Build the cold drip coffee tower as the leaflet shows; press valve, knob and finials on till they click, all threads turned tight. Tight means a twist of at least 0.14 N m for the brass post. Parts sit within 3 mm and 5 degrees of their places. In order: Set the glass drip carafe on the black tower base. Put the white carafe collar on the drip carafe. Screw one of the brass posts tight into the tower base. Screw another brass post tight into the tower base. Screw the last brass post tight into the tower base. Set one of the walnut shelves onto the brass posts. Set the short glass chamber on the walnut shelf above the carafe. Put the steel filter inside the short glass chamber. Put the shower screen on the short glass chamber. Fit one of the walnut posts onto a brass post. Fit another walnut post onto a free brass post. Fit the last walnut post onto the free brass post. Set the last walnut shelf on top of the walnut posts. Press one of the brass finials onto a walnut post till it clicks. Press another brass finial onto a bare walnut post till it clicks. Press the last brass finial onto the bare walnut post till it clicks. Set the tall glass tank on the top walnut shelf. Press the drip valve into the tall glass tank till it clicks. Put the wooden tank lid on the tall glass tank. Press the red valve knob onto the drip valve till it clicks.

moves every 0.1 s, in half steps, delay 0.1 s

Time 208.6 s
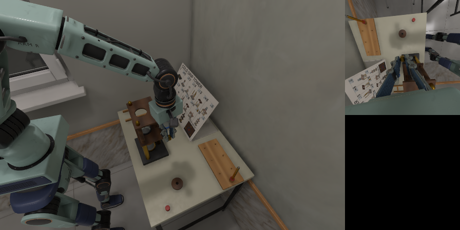C548 R491633354499600499417499445017e421519326

R455458616
R443466615
R436482599
R439492581
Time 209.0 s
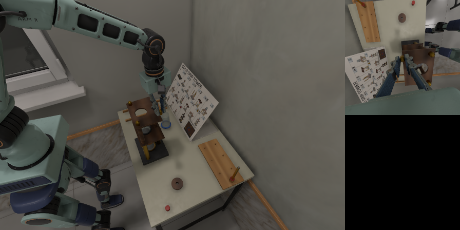C548 R480626378500600499417499445017e415515335

R454502556
R470508535
R486508515
R497502505
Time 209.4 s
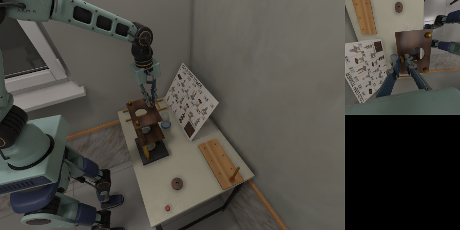C548 R472627386499600499417499445017e413515338

R500500500
hold
R500500500500498500500
hold
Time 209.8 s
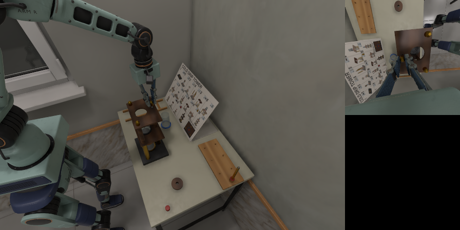C548 R472627387499600499417499444017e413515338

R500504500
R500512500
R500518500
R500518500
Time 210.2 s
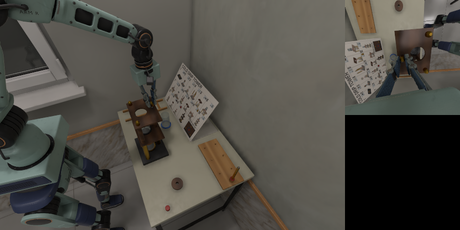C548 R472629387499600499417499444017e415515338

R500518500
R502518501
R501518498
R501518498
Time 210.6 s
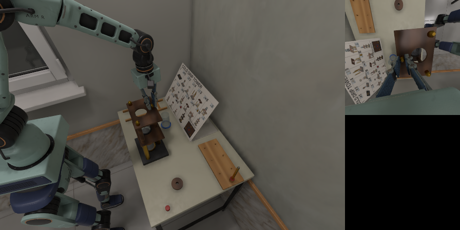C548 R473632387499600499417499444017e416516339

R501522498
R500522500
R498518499
R498512499
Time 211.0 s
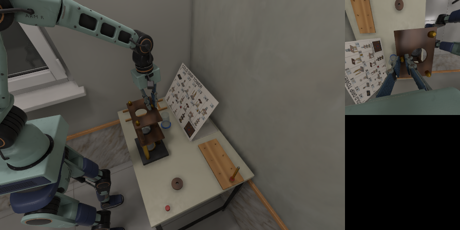C548 R473632387500600499417500444017e416516339

R500510500
hold
hold
R499508498499500502540
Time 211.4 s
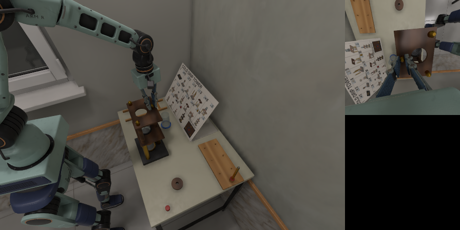C548 R473632387500600499417500444017e416516339

R499508498499500502540
R500506500499502502540
R502494501500502500540
R500482500500500500540
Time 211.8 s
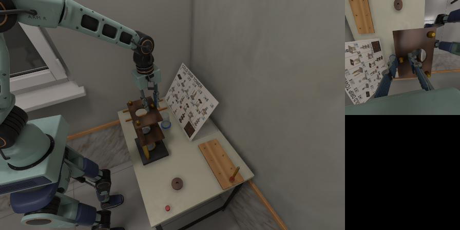C548 R472633387499600499417498444044e417517339

R500468500
R502464507
R504468516
R510474542
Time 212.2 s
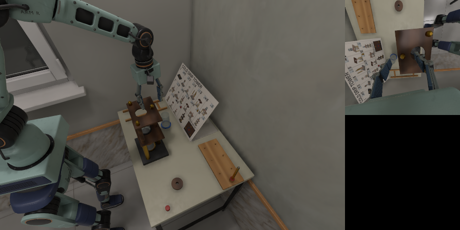C548 R473627387499600499417499444076e414515338

R517480567
R525494592
R528508605
R526528598
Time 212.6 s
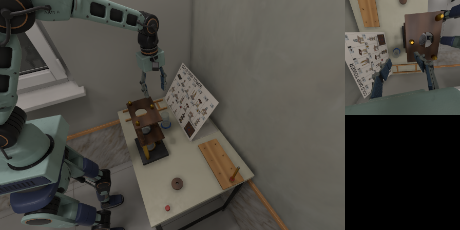C548 R478624406498600499417498444076e422522348

R522546582
R517564562
R511578544
R508596525503500497500
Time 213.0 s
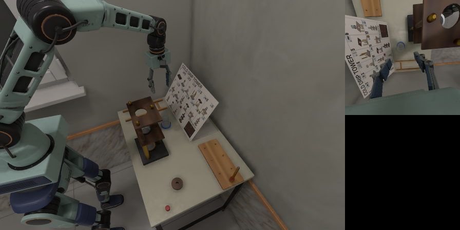C548 R482637421498600498417497444076e431534359

R504612509
R502624501
R500628500
R501618498
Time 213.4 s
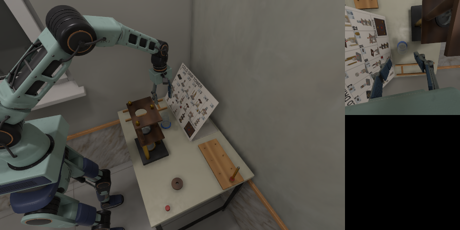C548 R482660422499600499417498444076e436542363

R499600498
R499574498
R500550500
R500524500
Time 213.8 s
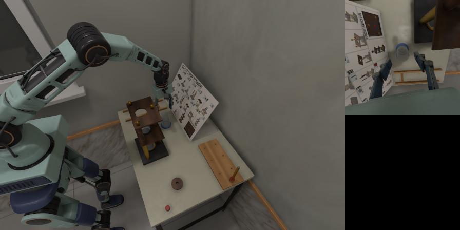C548 R482679422499600499417499444076e441554368

hold
hold
hold
R501522498
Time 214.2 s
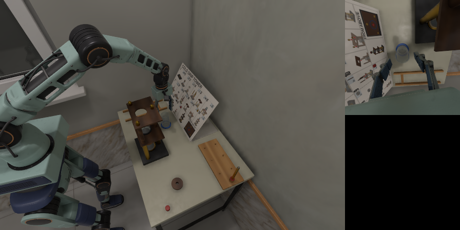C548 R482681422500600499417499444076e442555368

R501542498
R500548500
R501538502
R500522500
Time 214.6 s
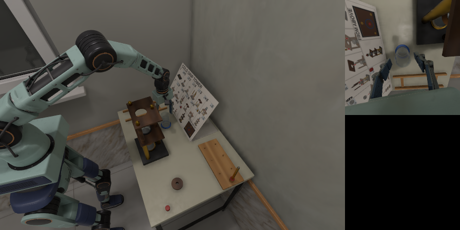C548 R482690422499600499417499444077e444561370

hold
R500500500
hold
R500500500500500500460
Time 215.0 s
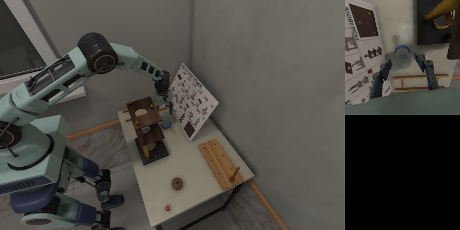C548 R482691422500600499417499444076e444562370

R500500500500500500460
R500500500500500500460
R500500500500500500460
R500500500500500500460
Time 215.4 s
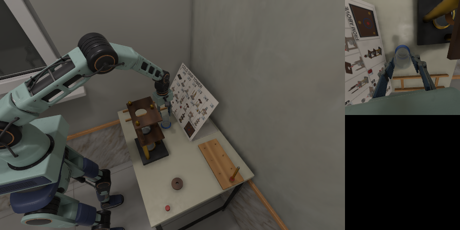C548 R482691422500600499417499444053e444562370

R500500500500500500490
R500496500500500500490
R500482500500496500490
R500462500500492500500
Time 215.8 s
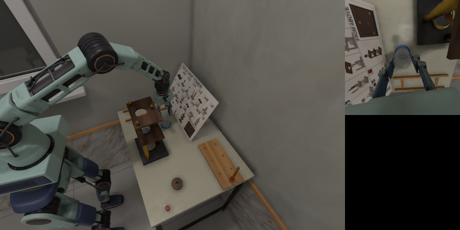C548 R482689422500600499418499443052e444561370

R498434499500484500500
R500408500500476500500
R500388500500470500500
R500376500499466502500
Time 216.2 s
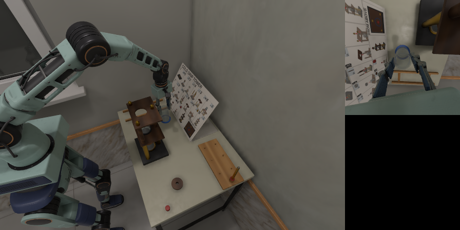C548 R482671422500600500428500430052e440549365

R500370500499464502500
R500370500500466500500
R500372500500466500500
R500370500500464500500
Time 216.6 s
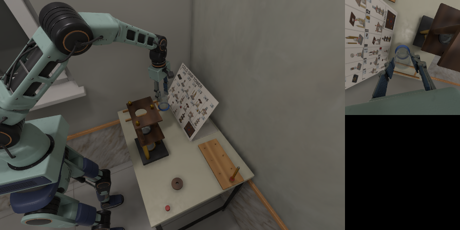C548 R482643422500600500449500414052e435537357

R496370493499464502500
R491374481498464501500
R482386466500466500500
R474400452500468500500
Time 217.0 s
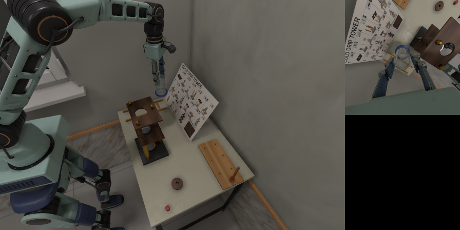C548 R480616418500600500474500403052e427527350

R467418435499470502500
R460436423498470501500
R452460409498470501500
R448480401499470502500
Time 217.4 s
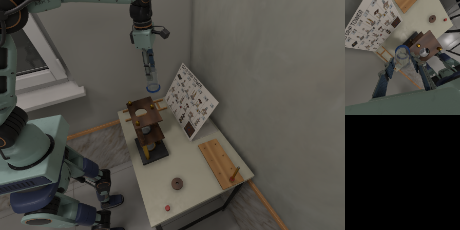C548 R471601402501600500497500400052e414515337

R448500401499470502500
R453514411498472501500
R465524437498480501500
R479528463499486502500
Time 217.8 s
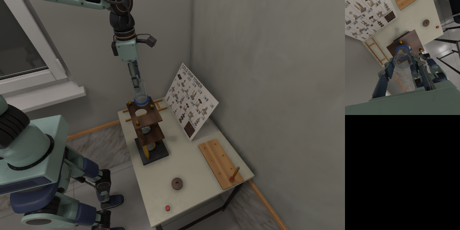C548 R461603383500600500517500401052e397507330

R493530481500488500500
R500528494500490500500
R500518500
hold
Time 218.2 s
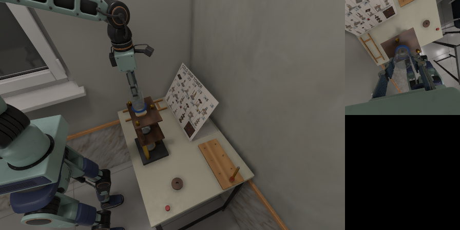C548 R460609381500600500524500403052e396507329

hold
hold
R501508498
R499516498
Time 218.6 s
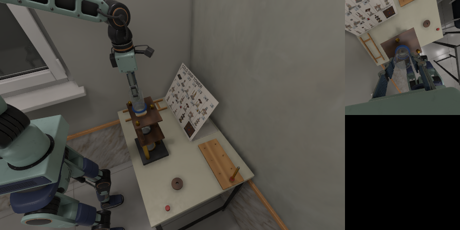C548 R460609381500600500524500403052e397507329

R498520499
R500520500
R500520500
R500520500
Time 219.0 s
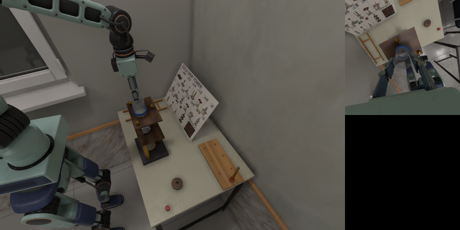C548 R460614381500600500524500403052e399508329

hold
R500502500
hold
hold
R500502500500500500517
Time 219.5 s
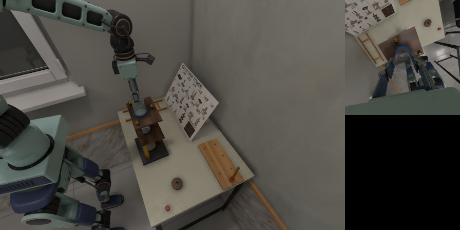C548 R460616381500600500524500403052e400508329

hold
hold
hold
hold
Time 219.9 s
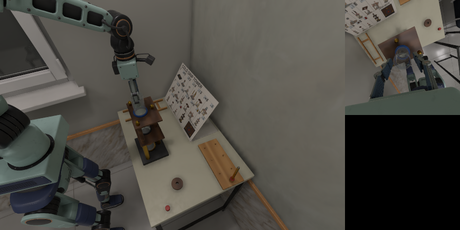C548 R460616381500600500524500403070e400508329

hold
R500488500
R500466500
R500450500
R500448500
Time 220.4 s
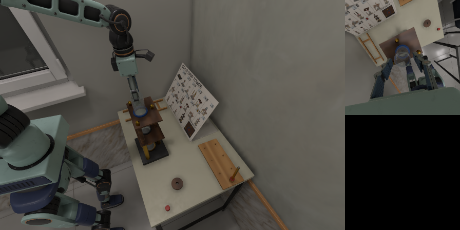C548 R460610381500600500524500403069e397507329

R499462502
R499484502
hold
hold
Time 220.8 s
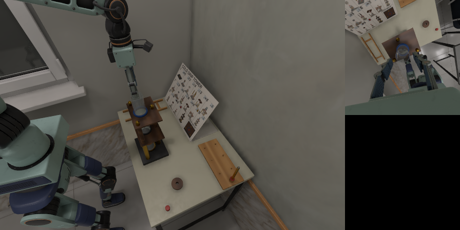C548 R460605381500600500524500403069e394506330

R501500498
B504501500
B516503500
B532505500
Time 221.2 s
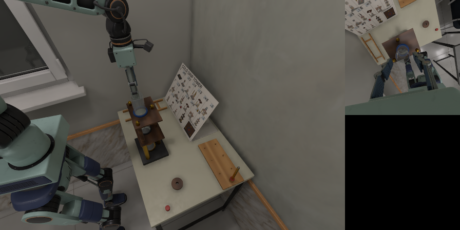C548 R461604381500600500524500403069e395506330

B545507500
B549508500
B545508500
B535506500
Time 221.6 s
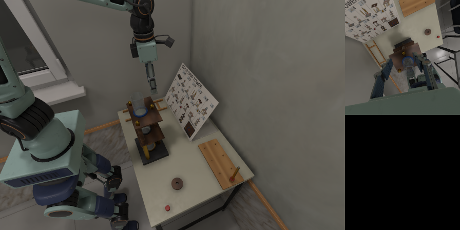C548 R481605390500600500524500403070e416506338

B518503500
hold
hold
hold
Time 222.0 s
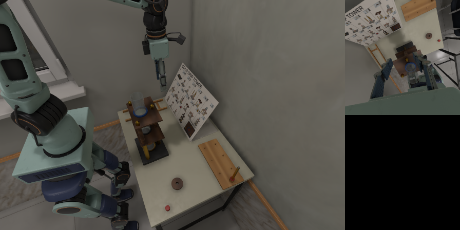C548 R485604391500600500524500403069e420506340

hold
hold
hold
R510504492500502500460
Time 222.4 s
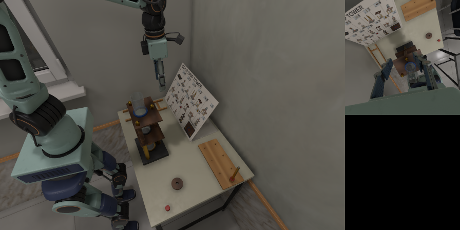C548 R485605391500600500524500403070e420506340

R525510482500504500500
R546522467500508500500
R564538455500512500500
R579554442500514500500
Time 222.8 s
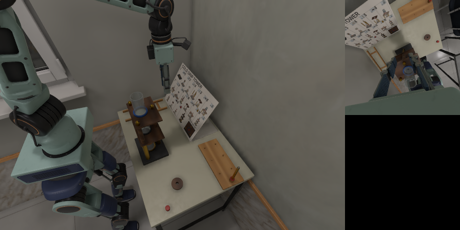C548 R492608386500600500520500402036e424508339

R588562434500516500500
R592566433501516498500
R592568433501516498500
R594570434501518498500
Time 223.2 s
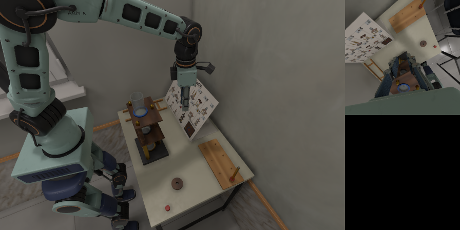C548 R511622372499600500508500400029e440515333

R592570433499518498500
R593572431499516498500
R592570433499516498500
R592570433501518498500
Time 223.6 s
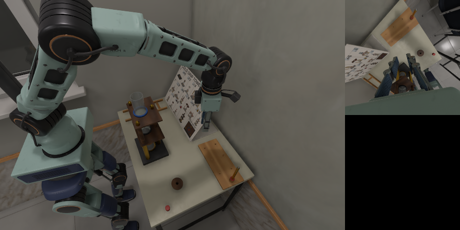C548 R534639356498600500494500400029e460532327

R594572434501518496500
R592574433499516496500
R592572435499516498500
R584568442499516498500
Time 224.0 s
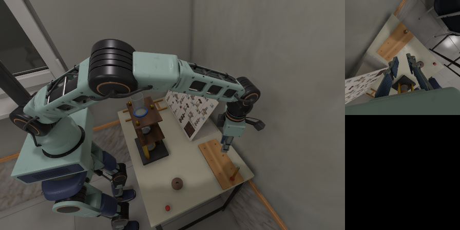C548 R553655341498600500481500402029e475553324

R571560451499514496500
R555544463499510496500
R537528477499506496500
R517514490499504498500
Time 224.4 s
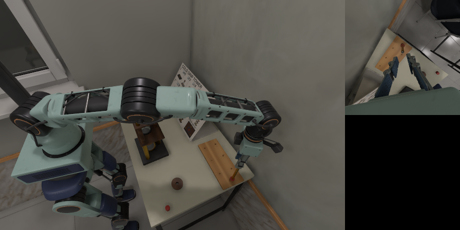C548 R565665333499600500473500404029e481569325

hold
R502498501501500498500
R502498501
R502502501
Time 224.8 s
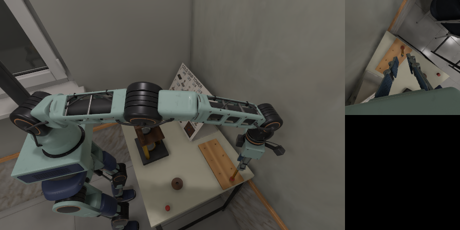C548 R566666332500600500472500404029e482572325

R502516501
R502530501
R502534501
R502530501
